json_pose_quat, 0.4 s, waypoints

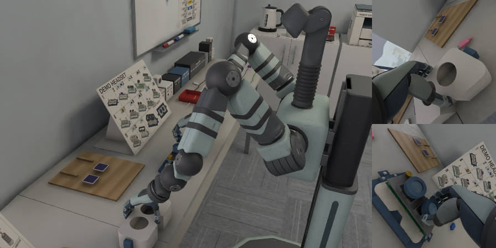R 451 16 84, 0 0 -100, 98 19 0, 42, tips 14 12 105, 18 65 105, 3 69 105, -10 65 102. L 417 419 52, 0 1 -100, -100 0 0, 75, tips 13 5 104, 18 -83 105, 3 -83 105, -10 -83 102. Base. Camera 46 1076 752, 31 -83 -47, -93 -37 3
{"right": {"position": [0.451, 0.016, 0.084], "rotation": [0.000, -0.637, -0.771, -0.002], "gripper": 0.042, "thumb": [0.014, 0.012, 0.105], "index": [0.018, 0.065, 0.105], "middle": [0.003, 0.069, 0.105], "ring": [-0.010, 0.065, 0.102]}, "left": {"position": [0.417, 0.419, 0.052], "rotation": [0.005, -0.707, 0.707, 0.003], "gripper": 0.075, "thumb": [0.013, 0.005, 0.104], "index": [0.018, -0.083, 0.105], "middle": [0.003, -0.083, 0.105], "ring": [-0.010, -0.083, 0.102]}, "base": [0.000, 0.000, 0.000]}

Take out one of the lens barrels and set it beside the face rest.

{"right": {"gripper": 0.027, "thumb": [0.013, 0.028, 0.102], "index": [0.018, 0.057, 0.104], "middle": [0.003, 0.063, 0.104], "ring": [-0.010, 0.062, 0.102]}, "left": {"position": [0.417, 0.419, 0.050], "rotation": [0.004, -0.708, 0.707, 0.004], "gripper": 0.078, "thumb": [0.013, 0.006, 0.105], "index": [0.018, -0.085, 0.105], "middle": [0.004, -0.086, 0.105], "ring": [-0.010, -0.086, 0.102]}}
